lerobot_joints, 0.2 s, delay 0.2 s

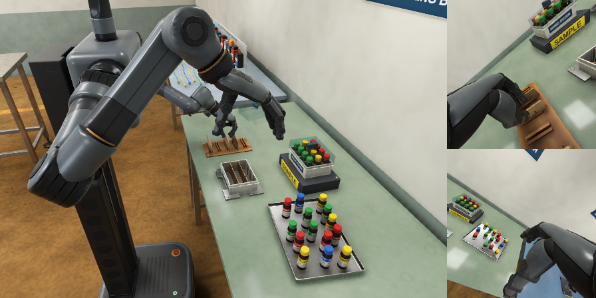R joints -15 75 57 127 88 -97 21, 402 -453 490, 0 0 -100, 100 0 0, 96, tips 17 -13 122, 29 106 123, 6 107 125, -18 107 121. L joints -4 53 -42 127 -1 -67 69, 442 208 79, 0 -1 -100, -99 -13 0, 16, tips 16 -31 123, 25 -64 125, 6 -63 124, -13 -40 66. Torso joints 806. Base. Camera 298 -980 797, 9 83 -56, 99 -11 -1
{"right_j1.pos": -15.5, "right_j2.pos": 75.1, "right_j3.pos": 56.8, "right_j4.pos": 126.6, "right_j5.pos": 88.1, "right_j6.pos": -97.4, "right_j7.pos": 21.3, "right_grip.pos": 100, "right_thumb_x.pos": 16.8, "right_thumb_y.pos": -12.7, "right_thumb_z.pos": 121.9, "right_index_x.pos": 29.1, "right_index_y.pos": 106.0, "right_index_z.pos": 123.5, "right_middle_x.pos": 5.6, "right_middle_y.pos": 107.0, "right_middle_z.pos": 124.6, "right_ring_x.pos": -18.0, "right_ring_y.pos": 106.8, "right_ring_z.pos": 121.1, "left_j1.pos": -3.9, "left_j2.pos": 52.6, "left_j3.pos": -41.7, "left_j4.pos": 126.9, "left_j5.pos": -0.5, "left_j6.pos": -67.1, "left_j7.pos": 68.8, "left_grip.pos": 17, "left_thumb_x.pos": 16.3, "left_thumb_y.pos": -30.8, "left_thumb_z.pos": 123.5, "left_index_x.pos": 25.0, "left_index_y.pos": -63.5, "left_index_z.pos": 124.9, "left_middle_x.pos": 5.6, "left_middle_y.pos": -62.7, "left_middle_z.pos": 124.4, "left_ring_x.pos": -13.1, "left_ring_y.pos": -39.8, "left_ring_z.pos": 66.2, "t1.pos": 805.9, "forward.pos": 0.0, "left.pos": 0.0, "turn_left.pos": 0.0}

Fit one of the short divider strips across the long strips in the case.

{"right_j1.pos": -15.5, "right_j2.pos": 75.1, "right_j3.pos": 56.8, "right_j4.pos": 126.6, "right_j5.pos": 88.0, "right_j6.pos": -97.5, "right_j7.pos": 21.3, "right_grip.pos": 100, "right_thumb_x.pos": 16.8, "right_thumb_y.pos": -12.7, "right_thumb_z.pos": 121.9, "right_index_x.pos": 29.1, "right_index_y.pos": 105.9, "right_index_z.pos": 123.5, "right_middle_x.pos": 5.6, "right_middle_y.pos": 107.0, "right_middle_z.pos": 124.6, "right_ring_x.pos": -18.0, "right_ring_y.pos": 106.8, "right_ring_z.pos": 121.1, "left_j1.pos": -4.9, "left_j2.pos": 53.6, "left_j3.pos": -40.7, "left_j4.pos": 126.7, "left_j5.pos": -0.2, "left_j6.pos": -65.8, "left_j7.pos": 68.6, "left_grip.pos": 17, "left_thumb_x.pos": 16.4, "left_thumb_y.pos": -30.9, "left_thumb_z.pos": 123.5, "left_index_x.pos": 25.2, "left_index_y.pos": -63.0, "left_index_z.pos": 125.0, "left_middle_x.pos": 5.6, "left_middle_y.pos": -62.8, "left_middle_z.pos": 124.4, "left_ring_x.pos": -13.1, "left_ring_y.pos": -39.8, "left_ring_z.pos": 66.3, "t1.pos": 805.9, "forward.pos": 0.0, "left.pos": 0.0, "turn_left.pos": 0.0}
